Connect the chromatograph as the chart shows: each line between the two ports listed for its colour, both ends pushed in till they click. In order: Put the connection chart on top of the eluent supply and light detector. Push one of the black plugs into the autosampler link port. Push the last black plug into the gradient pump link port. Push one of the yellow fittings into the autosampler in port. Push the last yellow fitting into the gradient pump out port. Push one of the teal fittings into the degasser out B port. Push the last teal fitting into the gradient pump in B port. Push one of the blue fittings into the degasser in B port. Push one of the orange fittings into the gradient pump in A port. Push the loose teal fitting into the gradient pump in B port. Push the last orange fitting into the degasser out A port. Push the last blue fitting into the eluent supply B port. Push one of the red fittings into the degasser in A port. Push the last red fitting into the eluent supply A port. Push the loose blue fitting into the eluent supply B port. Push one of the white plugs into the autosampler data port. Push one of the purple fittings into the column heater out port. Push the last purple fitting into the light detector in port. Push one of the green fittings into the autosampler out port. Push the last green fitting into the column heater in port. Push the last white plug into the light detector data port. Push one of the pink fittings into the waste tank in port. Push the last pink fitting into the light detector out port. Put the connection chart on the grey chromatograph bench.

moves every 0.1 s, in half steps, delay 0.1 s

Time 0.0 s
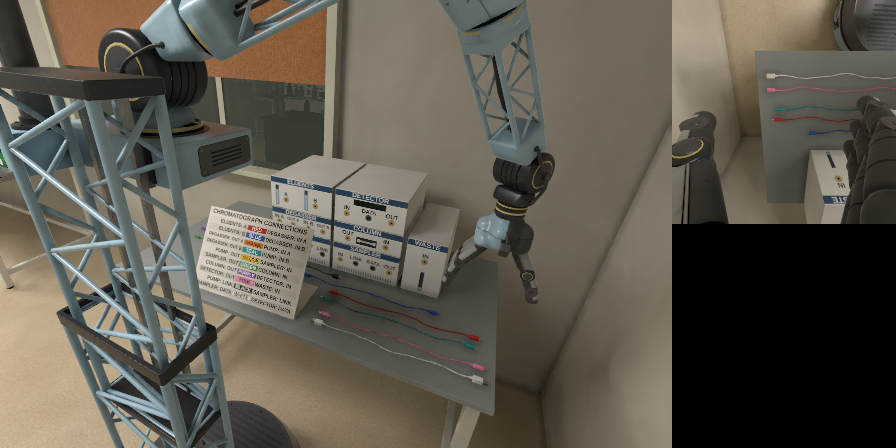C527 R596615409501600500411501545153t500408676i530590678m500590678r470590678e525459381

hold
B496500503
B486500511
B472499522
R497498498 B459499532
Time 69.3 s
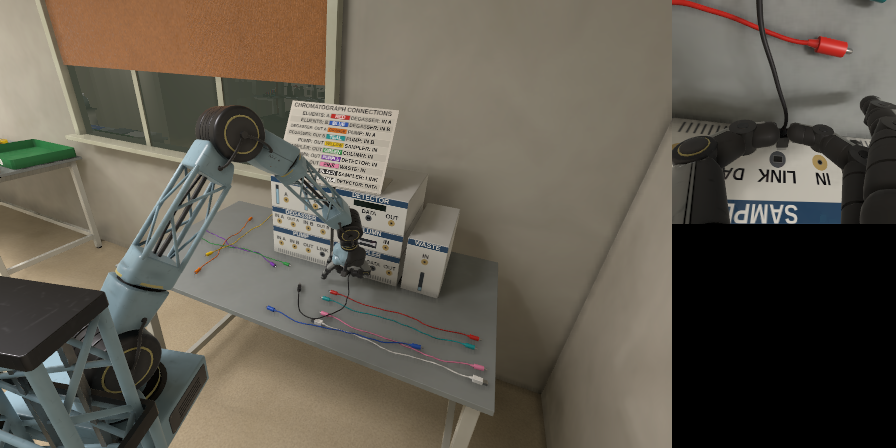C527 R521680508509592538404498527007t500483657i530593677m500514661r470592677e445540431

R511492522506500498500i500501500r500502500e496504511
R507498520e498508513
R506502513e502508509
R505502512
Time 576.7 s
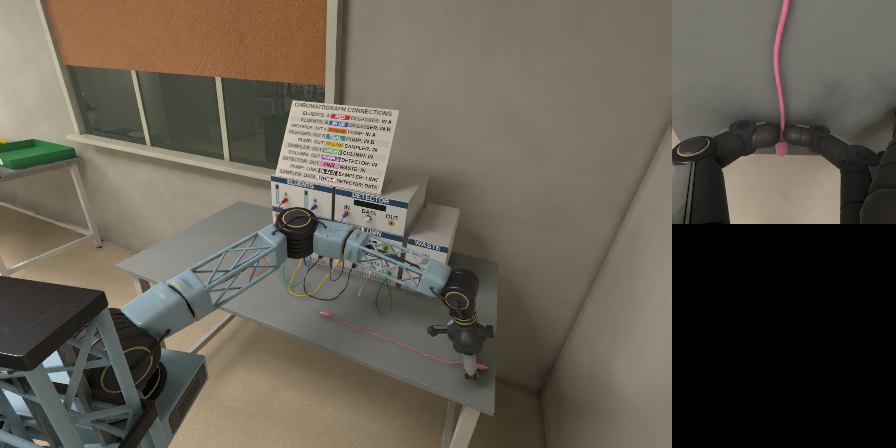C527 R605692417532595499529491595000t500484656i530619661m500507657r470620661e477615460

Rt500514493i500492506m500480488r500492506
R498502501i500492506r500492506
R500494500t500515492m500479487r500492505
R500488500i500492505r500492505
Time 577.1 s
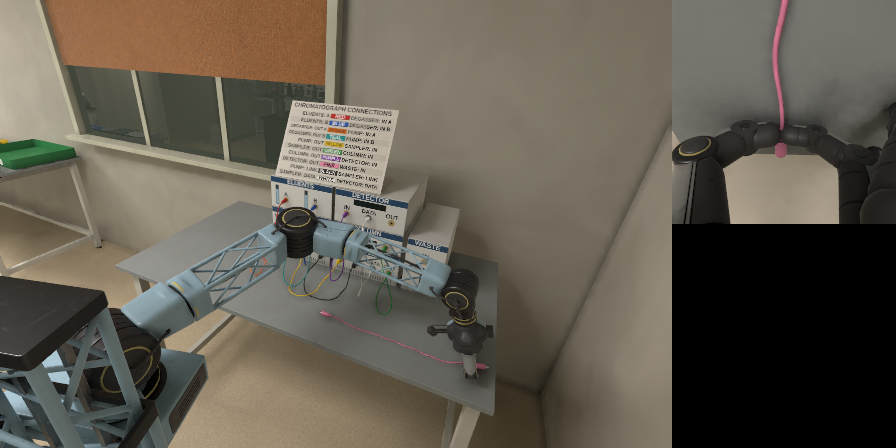C527 R605692417532595500528491595000t500485657i530615664m500506657r470611668e477614460

R499480498t500516491i500492505m500478486r500494504
R498476501499500498500t500513493i500492505m500481488r500493504
R500472500t500511495i500492505m500484491r500496502
R500466500t500508496i500492505m500489494e499488498
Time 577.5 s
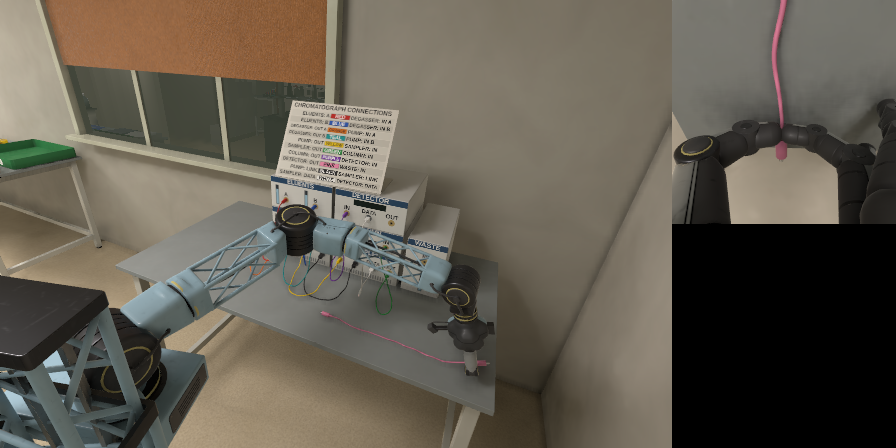C527 R605688417532595499528491595000t500486657i530606671m500506659r470602674e476611460

R500462500t500506498i500493504m500492496r500499500e500488497
R498468501t500504498i500499500m500495497r500501499
R500482500i500506496r500505497
Ri500509495m500494497r500508495
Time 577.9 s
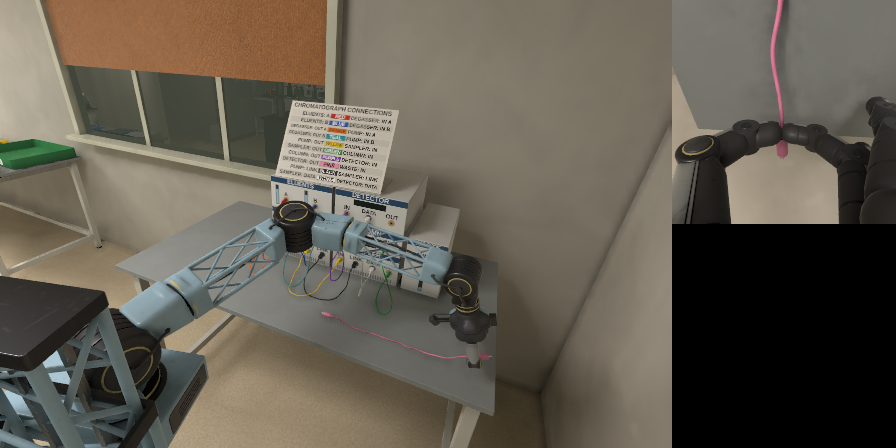C527 R605681417532595499528491595000t500486658i530599674m500507660r470601674e475609460

Rt500505497m500493496
Ri500503498m500492495r500503498
R498498501t500506497i500499500m500491495r500499500
R492488509500492500500i500497501r500497502
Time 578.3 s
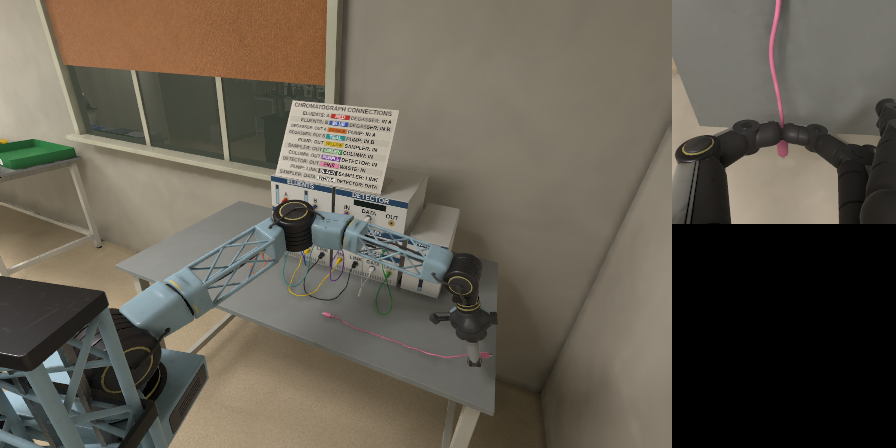C527 R605681417532595499529491595000t500486658i530607670m500507660r470607670e475609460

R480472523501482502500t500507496i500497502m500490494r500497502
R468454539501466502500i500496502m500489494r500496502e473454508
R458442553501448504500t500507496m500488493r500497502e470444505
R454438559501436504500t500508496i500499501e472436498
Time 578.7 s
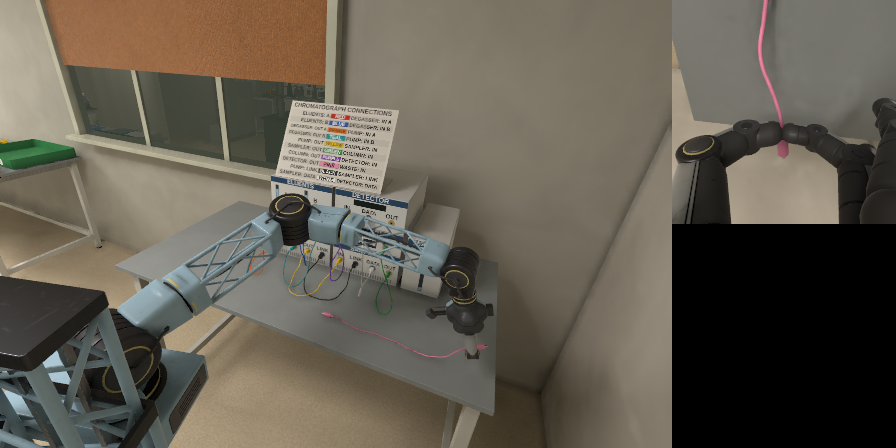C527 R600674423531595506510491599000t500486658i530603672m500507660r470603672e470600461

R452440558501430504500t500508495i500501500m500487492r500501500e478434490
R454448559502426506500t500509495i500502499m500486492r500502499e484442485
R455456564501424507500i500502499m500485491e490452485
R456464565500424506500t500510494r500502498e492460485
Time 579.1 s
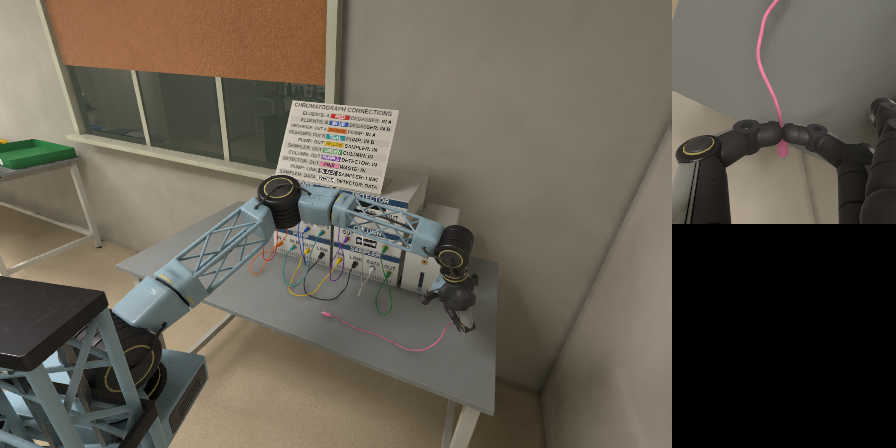C527 R590662436522596520460490591000t500486658i530604672m500507661r470604672e466588459

R453470568498424507500i500502499m500484490e492468488
R451476578498424507500t500511493m500483489r500501499e492478494
R452482585498426507500i500499500e490484498
R461492598500434506500t500512493m500482488r500499501e494498502
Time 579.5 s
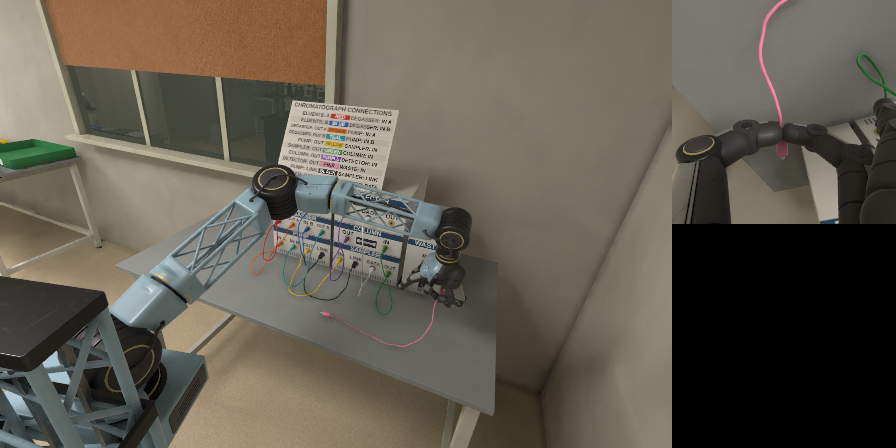C527 R579656451505596526418489556000t500486658i530605671m500507660r470605671e463582458

R476504606498446504500i500499501
R496516605500466503500t500513492i500499501m500481487r500498501
R514524589i500498501m500480487r500498501
R521522564t500514491i500497501m500479486r500498501
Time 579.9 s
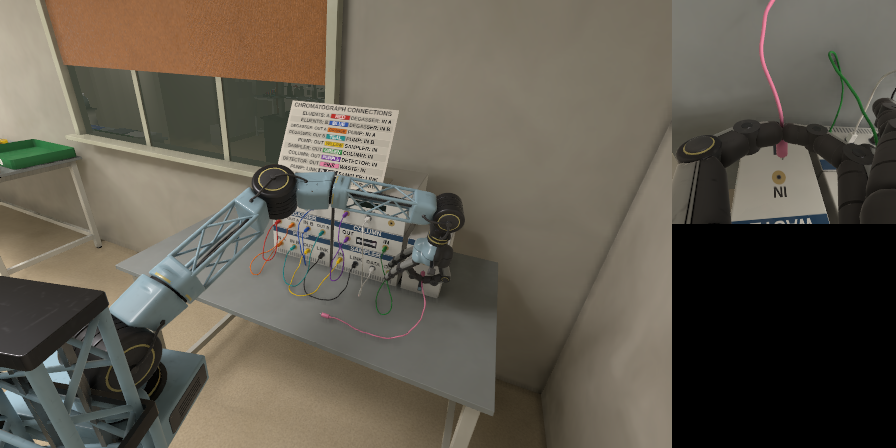C527 R575658473494597524404488526000t500487658i530604672m500507660r470604672e465586459

R520520547i500498501m500479485r500498501e518528500
R511510528i500498501m500478485r500497502
R505504512t500515490i500498501m500477484r500497502
Rt500513492i500495503m500480487r500495503
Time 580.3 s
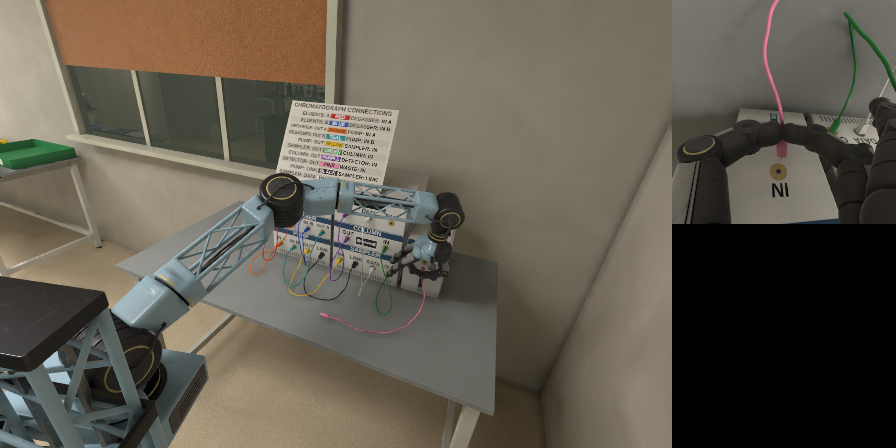C527 R579661482494597525404487527000t500487658i530601673m500507660r470601673e467590459

R502500499500500500500t500509494i500492504m500485491r500493503
Rt500509495i500494503m500487492
Ri500497501
hold
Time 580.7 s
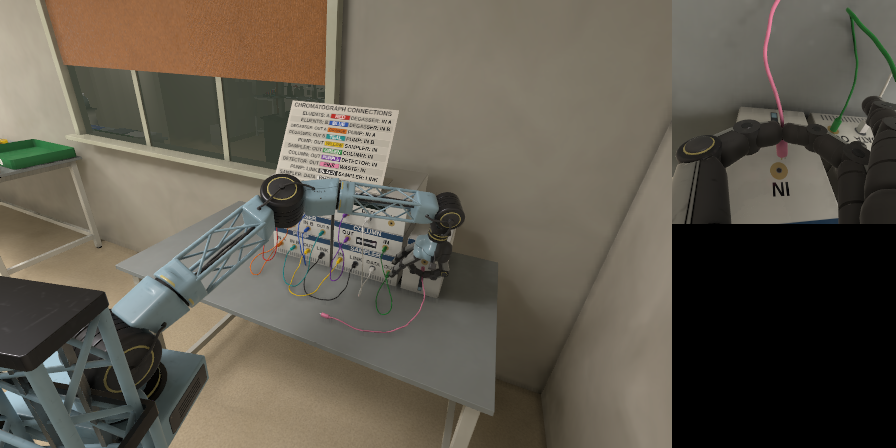C527 R579661482494597525404488526000t500487659i530594677m500507661r470594676e468590459

hold
R506496513502500499500
R511494525
R511498525
